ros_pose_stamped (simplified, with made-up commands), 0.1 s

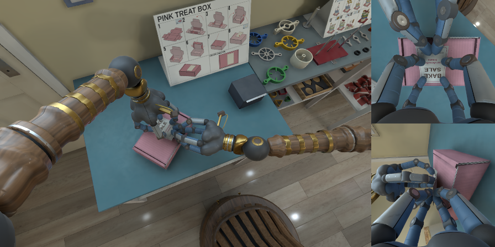R 616 271 99, 56 79 -26, -70 29 -65, 3, tips 0 -12 180, 12 1 180, 0 11 180, -12 0 181. L 664 321 91, -20 -18 -96, -98 6 19, 60, tips 0 42 179, 41 0 179, 1 -38 178, -39 1 177. Base. Camera 384 326 763, 35 -13 -93, -31 -95 2
right_pose: {position: {x: 0.6162, y: 0.2707, z: 0.0994}, orientation: {x: -0.594, y: 0.526, z: 0.063, w: 0.605}}
right_gripper: {position: 0.0033}
right_thumb: {thumb_x: 0.0000, thumb_y: -0.0115, thumb_z: 0.1795}
right_index: {index_x: 0.0121, index_y: 0.0008, index_z: 0.1800}
right_middle: {middle_x: -0.0002, middle_y: 0.0114, middle_z: 0.1797}
right_ring: {ring_x: -0.0116, ring_y: -0.0002, ring_z: 0.1806}
left_pose: {position: {x: 0.6644, y: 0.3208, z: 0.0913}, orientation: {x: 0.686, y: -0.715, z: -0.003, w: 0.136}}
left_gripper: {position: 0.0603}
left_thumb: {thumb_x: 0.0000, thumb_y: 0.0416, thumb_z: 0.1793}
left_index: {index_x: 0.0411, index_y: 0.0001, index_z: 0.1787}
left_middle: {middle_x: 0.0014, middle_y: -0.0383, middle_z: 0.1775}
left_ring: {ring_x: -0.0389, ring_y: 0.0012, ring_z: 0.1773}
base: {forward: 0.0000, left: 0.0000, turn_left: 0.000}

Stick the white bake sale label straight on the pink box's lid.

right_pose: {position: {x: 0.6167, y: 0.2709, z: 0.0993}, orientation: {x: -0.594, y: 0.526, z: 0.064, w: 0.605}}
right_gripper: {position: 0.0048}
right_thumb: {thumb_x: 0.0000, thumb_y: -0.0116, thumb_z: 0.1790}
right_index: {index_x: 0.0134, index_y: 0.0008, index_z: 0.1793}
right_middle: {middle_x: -0.0002, middle_y: 0.0121, middle_z: 0.1795}
right_ring: {ring_x: -0.0130, ring_y: -0.0001, ring_z: 0.1799}
left_pose: {position: {x: 0.6634, y: 0.3204, z: 0.0856}, orientation: {x: 0.686, y: -0.714, z: -0.003, w: 0.139}}
left_gripper: {position: 0.0647}
left_thumb: {thumb_x: 0.0000, thumb_y: 0.0416, thumb_z: 0.1789}
left_index: {index_x: 0.0418, index_y: 0.0000, index_z: 0.1789}
left_middle: {middle_x: -0.0005, middle_y: -0.0428, middle_z: 0.1795}
left_ring: {ring_x: -0.0416, ring_y: -0.0006, ring_z: 0.1792}
base: {forward: -0.0001, left: 0.0000, turn_left: 0.000}
